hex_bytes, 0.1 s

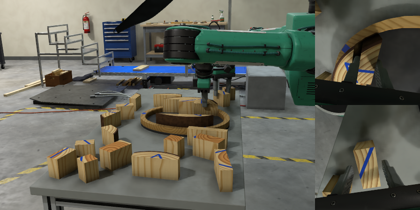R 289 392 1559, -1 100 0, -91 -1 -41, 57. L 184 379 1365, 6 96 27, -19 28 -94, 30. Camera 441, -1 27 96, 100 3 0

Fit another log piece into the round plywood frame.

8028068008008008007B6800800800800800800FFF
